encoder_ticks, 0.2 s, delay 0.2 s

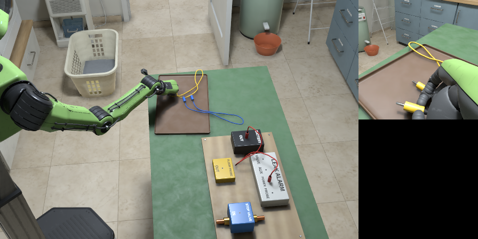R joints 38 -7 55 -48 34, 722 -46 13, 18 44 -88, 93 -38 0, 0, tips 17 36 106, 18 56 108, 7 44 63, -10 42 56. Torso joints 756. Base. Camera -221 -1171 1336, 47 52 -72, 72 -69 -3
2480,1967,2673,1503,2436,0,17,36,106,18,56,108,7,44,63,-10,42,56,756,0,0,2048

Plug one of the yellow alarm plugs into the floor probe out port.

2435,2008,2877,1354,2379,0,19,49,99,21,43,100,7,45,61,-10,43,55,757,0,0,2048
